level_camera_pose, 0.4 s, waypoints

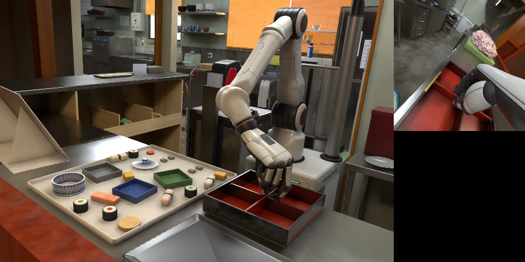R 235 433 864, 3 100 -3, 77 -4 -63, 0, tips 21 55 176, 33 76 178, 9 76 177, -15 61 79, -31 59 72. Base. Camera 1407, 1 28 96, 100 -5 0
R559608466503600497577496437000t500500500i500500500m500500500r500500500l500500500 B500500500

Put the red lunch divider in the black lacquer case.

R559608466502600496577496437002t500499500i500502500m500502500l501500500
